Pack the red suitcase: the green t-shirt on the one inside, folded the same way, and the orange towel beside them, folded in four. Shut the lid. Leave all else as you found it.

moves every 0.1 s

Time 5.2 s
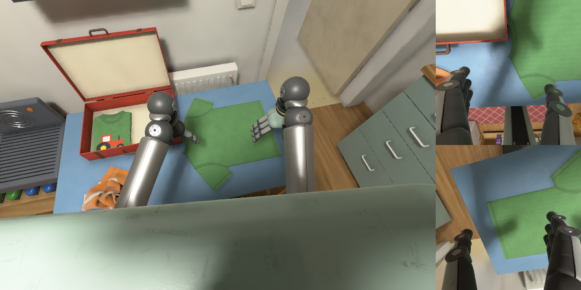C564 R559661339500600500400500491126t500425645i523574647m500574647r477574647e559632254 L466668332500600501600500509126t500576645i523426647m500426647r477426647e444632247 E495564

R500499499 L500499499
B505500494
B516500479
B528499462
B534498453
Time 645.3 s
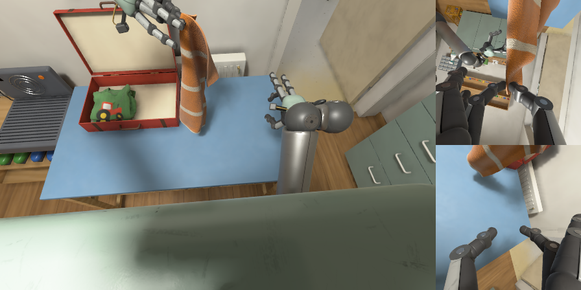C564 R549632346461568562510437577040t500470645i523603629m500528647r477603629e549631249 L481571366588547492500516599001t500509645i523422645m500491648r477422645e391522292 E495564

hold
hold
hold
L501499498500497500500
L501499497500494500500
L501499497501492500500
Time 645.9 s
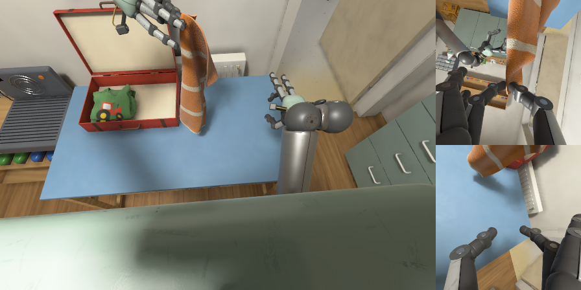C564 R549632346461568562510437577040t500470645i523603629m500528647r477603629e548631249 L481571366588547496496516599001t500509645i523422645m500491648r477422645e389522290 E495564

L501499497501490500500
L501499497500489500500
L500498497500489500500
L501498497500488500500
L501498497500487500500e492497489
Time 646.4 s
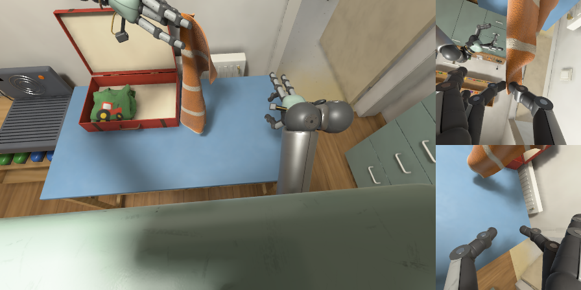C564 R549632346461568562510437577040t500470645i523603629m500528647r477603629e549631250 L482571365587546515476515596001t500509645i523422645m500491648r477422645e383522283 E495564

L501499496500486501500
L501498496500485501500
L502499496500485500500
L502499497500484500500
L502499497500484500500
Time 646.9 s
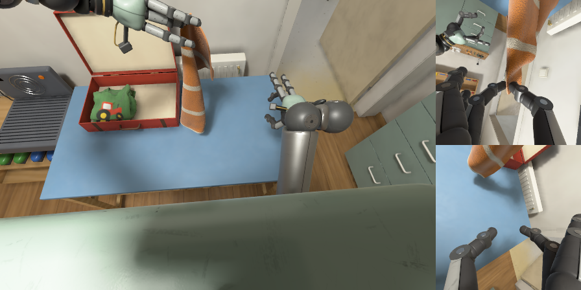C564 R549632346461568562510437577040t500470645i523603629m500528647r477603629e549631250 L482571365581547536453515587001t500510645i523422645m500491648r477422645e378521277 E495564

L502499497500484500500
L502499497500483500500
L502499496500483500500e502493498
L502499496500483500500
L503499497500483501500
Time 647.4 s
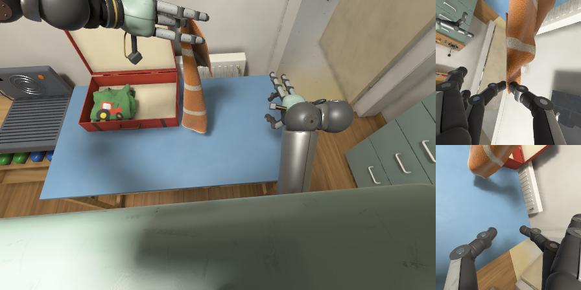C564 R549632346461568562510437577040t500470645i523603629m500528647r477603629e549631250 L482570364564547561426516566001t500510645i523422645m500491648r477422645e377518274 E495564

L503499497500484501500
L503499497500484500500
L502499497500484500500
L502499497500485500500
L503499497500486500500e522481514
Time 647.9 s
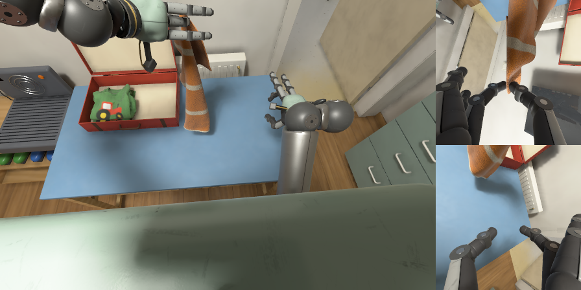C564 R549632346461568562510437577040t500470645i523603629m500528647r477603629e549632250 L482570364543547577410516541001t500510645i523422645m500491648r477422645e384512279 E495564

L503498497500487500500
L503499497500487501500
L502499498500488501500
L502499498500489500500
L501499498500490500500
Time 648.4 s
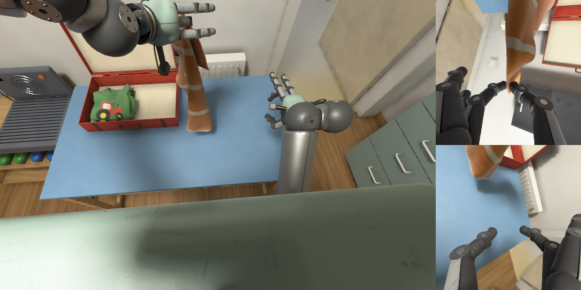C564 R549632346461568562510437577040t500470645i523603629m500528647r477603629e549631250 L482570363525547585403515520001t500510645i523422645m500491648r477422645e398502287 E495564

L501499498500491500500
L501498498501492500500
L501499498501495500500
L501499498500498500500
Le504497500
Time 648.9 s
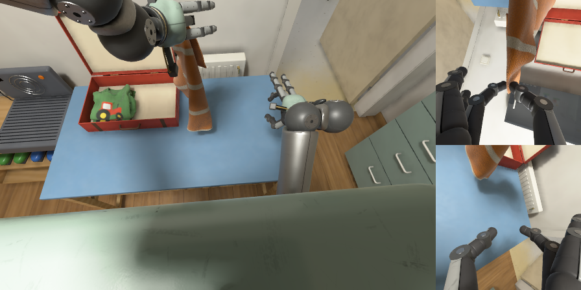C564 R549632346461568562511437577040t500470645i523603629m500528647r477603629e548631250 L482570363515547587402515509001t500510645i523422645m500491648r477422645e407497290 E495564

hold
hold
hold
L501499499
hold
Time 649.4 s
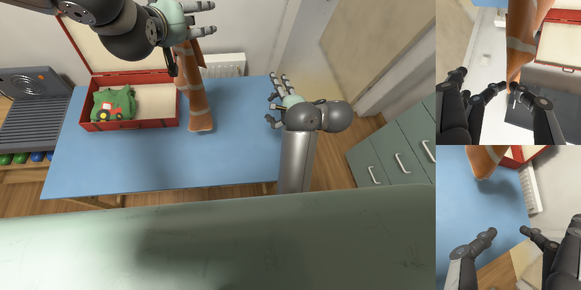C564 R549632346461568562511437577040t500470645i523603629m500528647r477603629e549631250 L482570363515547587402515509001t500510645i523422645m500491648r477422645e408496290 E495564

hold
hold
hold
hold
hold
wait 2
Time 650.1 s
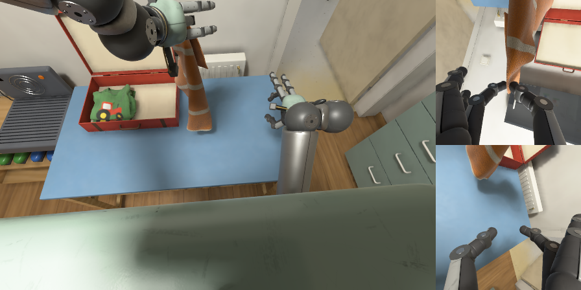C564 R549632346461568562510437577040t500470645i523603629m500528647r477603629e549631250 L482570363515547587402515509001t500510645i523422645m500491648r477422645e408496290 E495564

hold
R501499500500501500500
R503498500499503500500
R504498501498504500500
R505498501498505500500
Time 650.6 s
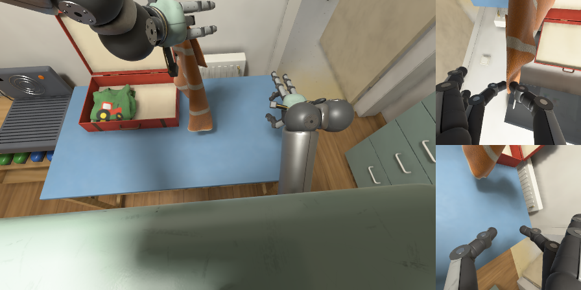C564 R550632347463569562513438577040t500470645i523603629m500528647r477603629e551632250 L482570363515547587402515509001t500510645i523422645m500491648r477422645e408496290 E495564

R506497502499506500500
R508496503499507500500
R509495504498509500500
R509494505498510501500e510501502
R510493505499512501500e508500502
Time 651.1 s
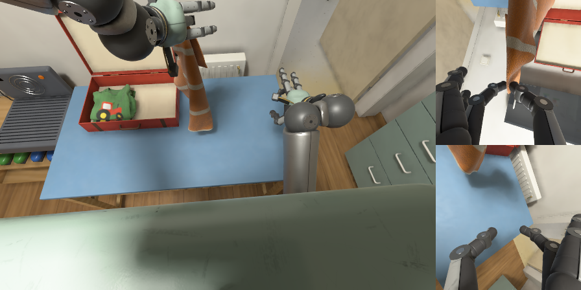C564 R555630349472571564525441577040t500470645i523603629m500528647r477603629e556632250 L482570363515547587402515509001t500510645i523422645m500491648r477422645e408496290 E495564

R510491506500513501500e511500502
R511490506501513501500e514501502
R510489507502514502500e515500503
R510487508503515503500e516499502
R509484508504516503500e517499501
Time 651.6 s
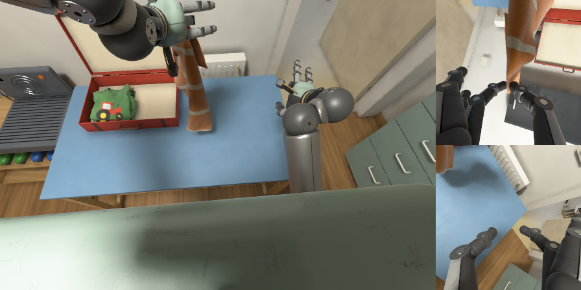C564 R561624354487570571546441566040t500470645i523603629m500528647r477603629e564633251 L482570363515547587402515509001t500510645i523422645m500491648r477422645e408496290 E495564

R508483508505516504500e518499501
R506482508507516506500e517499502
R504480508508515507500e517499502
R502478508510514508500e518498502
R500477507511514510500e518497502
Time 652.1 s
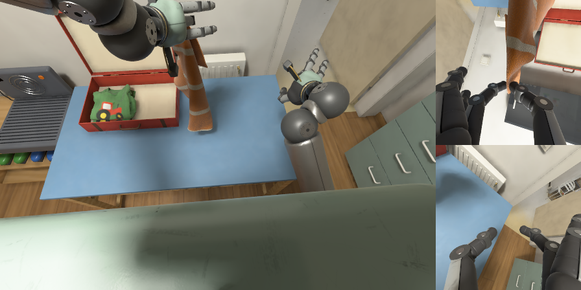C564 R564615359502559581568441542040t500470645i523603629m500528647r477603629e576632252 L482570363515547587402515509001t500510645i523422645m500491648r477422645e408496290 E495564

R496477506512513511500e519497502
R493475505513511512500e520495501
R490476504514509514500e521495500
R487475503514507515500e522495500
R482472504515503515500e522493502
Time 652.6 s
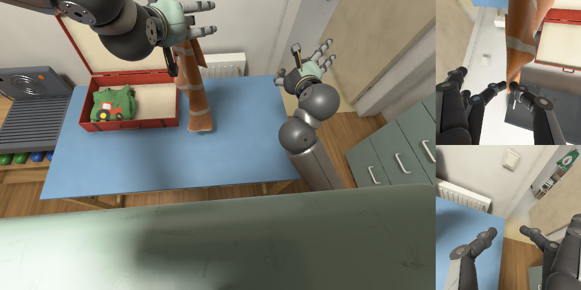C564 R560602363506540591587453514040t500470645i523603629m500528647r477603629e588629253 L482570363515547587402515509001t500510645i523422645m500491648r477422645e408496290 E495564

R473464507517498512500e523491507
R461458510518491508500e522490513
R452457510517486505500e523488516
R452466506514484504500
R458478504511484505500
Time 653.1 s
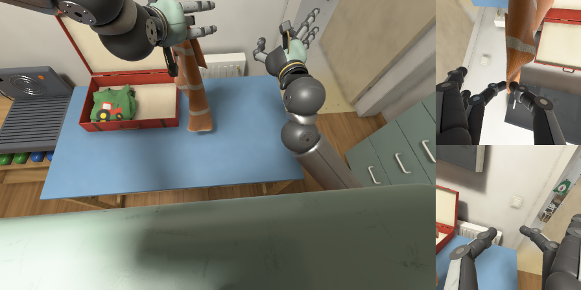C564 R540582368487512598591463517040t500470645i523603629m500528647r477603629e598624259 L482570363515547587402515509001t500510645i523422645m500491648r477422645e408496290 E495564

R464491503508484505500
R468501501504484505500e528483509
R471507498501484505500e526482510
R474513496498484505500e524482509
R477518495495485504500
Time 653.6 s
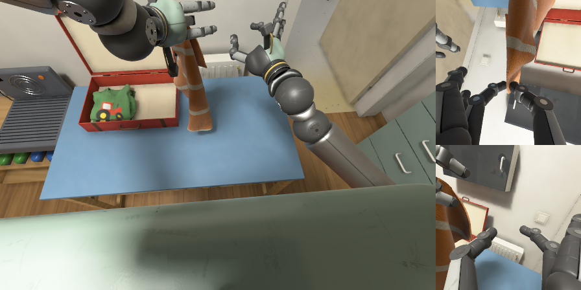C564 R521583368459503591587471541040t500470645i523603629m500528647r477603629e610616264 L482570363515547587402515509001t500510645i523422645m500491648r477422645e408496290 E495564

R481520493492486503500
R485523492491487503500
R489524491490488503500
R492524490489490502500
R495523491489491501500e513485507
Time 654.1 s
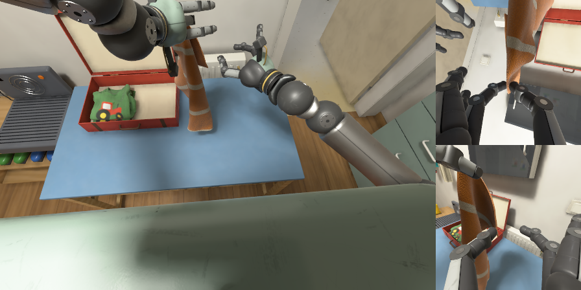C564 R513595364439515578576484563040t500470645i523603629m500528647r477603629e618609265 L482570363515547587402515509001t500510645i523422645m500491648r477422645e408496290 E495564

R497521491489493500500e512486507
R499519491490494500500
R500516492491495500500
R501513493492497500500
R501510494494498500500
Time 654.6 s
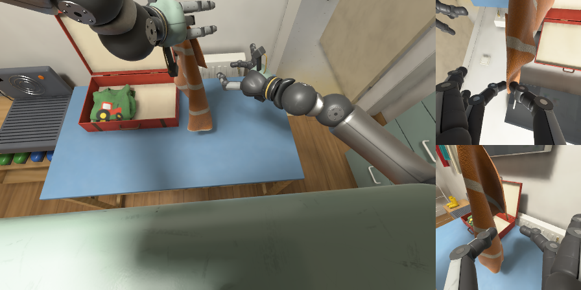C564 R513606360431528567569497572040t500470645i523603629m500528647r477603629e623604267 L482570363515547587402515509001t500510645i523422645m500491648r477422645e408496290 E495564

R501508495496498500500
R501504497497499500500
hold
hold
hold
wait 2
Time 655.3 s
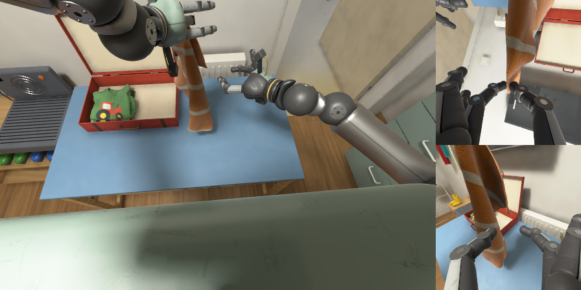C564 R513608359430531565568500573040t500470645i523603629m500528647r477603629e624603267 L482570363515547587402515509001t500510645i523422645m500491648r477422645e408496290 E495564

R498499498
hold
hold
hold
R498499504500498500500t500503500m500497500
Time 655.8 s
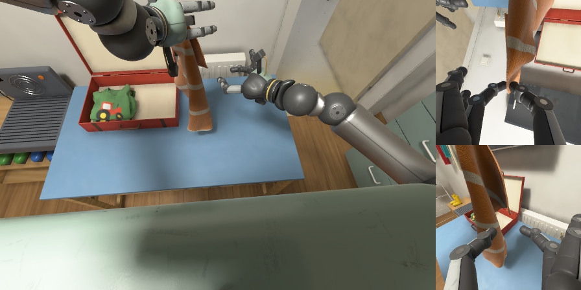C564 R513608359430531565568500573040t500471645i523603629m500528647r477603629e624603267 L482570363515547587402515509001t500510645i523422645m500491648r477422645e408496290 E495564

R496500509500497500500m500494499
R494501513500496500500t500501500m500499500
R492502515500495500500t500502500m500497500
R491501516501494500500t500501500m500501500
R490502516501493499500
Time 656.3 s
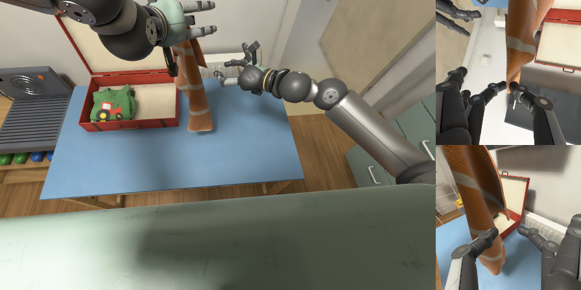C564 R510609366425530559562500579033t500473645i523603629m500524646r477603629e620603274 L482570363515547587402515509001t500510645i523422645m500491648r477422645e408496290 E495564

R488503516500493499500m500501500
R487503515500493500500
R486503514500494500500
R484504513500496500500
R483504511500497500500
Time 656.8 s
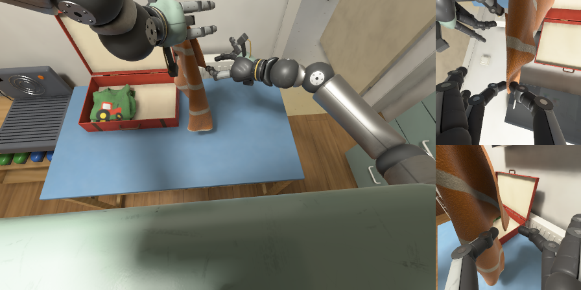C564 R501612375419531550552500585034t500473645i523603629m500525646r477603629e612604284 L482570363515547587402515509001t500510645i523422645m500491648r477422645e408496290 E495564

R484505509
R485505508
R485505506500499500500
R487504504
R489504503
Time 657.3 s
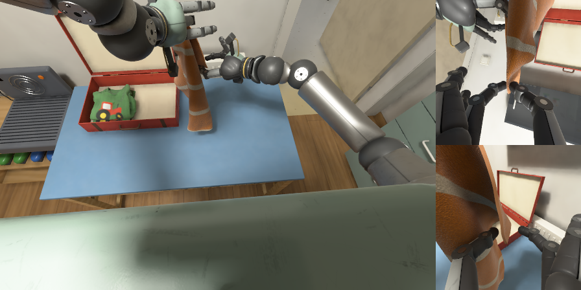C564 R494615379418531548550500587034t500473645i523603629m500525646r477603629e604606289 L482570363515547587402515509001t500510645i523422645m500491648r477422645e408496289 E495564

R493501501
R498499500e499496504
Re501496504
hold
hold
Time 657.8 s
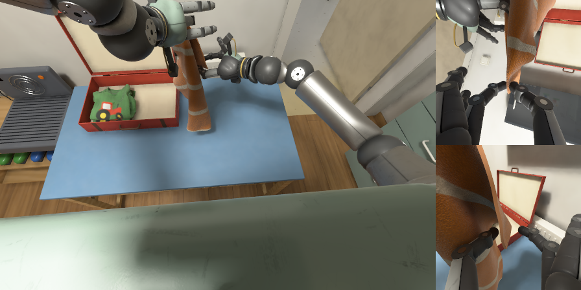C564 R493615380418531548550500586034t500473645i523603629m500525646r477603629e603605290 L482570363515547587402515509001t500510645i523422645m500491648r477422645e408496290 E495564

hold
hold
hold
hold
hold
